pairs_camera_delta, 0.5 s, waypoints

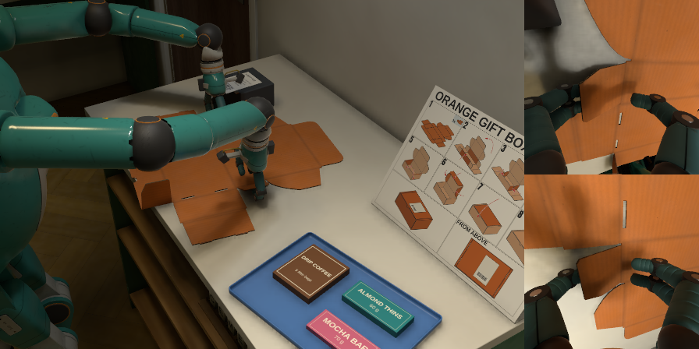R -26 22 1522, -7 63 77, -33 -75 58, 48, tips 0 -33 130, 12 32 130, -12 32 130. L -114 -133 1734, 10 92 39, 32 34 -88, 48, tips 0 33 130, 12 -32 131, -12 -31 131. Base. Camera 947, -1 -80 -60

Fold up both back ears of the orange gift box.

R: position x=-32 y=-50 z=+46 rotation rx=+1.2 ry=-8.8 rz=-10.4 grip=+1 thumb thumb_x=+0 thumb_y=+0 thumb_z=+0 index index_x=+0 index_y=-1 index_z=+0 middle middle_x=+0 middle_y=-1 middle_z=+0 | L: position x=+29 y=+29 z=-64 rotation rx=-1.4 ry=-12.9 rz=-5.4 grip=-1 thumb thumb_x=+0 thumb_y=+0 thumb_z=+0 index index_x=+0 index_y=+0 index_z=+0 middle middle_x=+0 middle_y=+0 middle_z=+0 | base forward=-1 left=+0 turn_left=+0.0
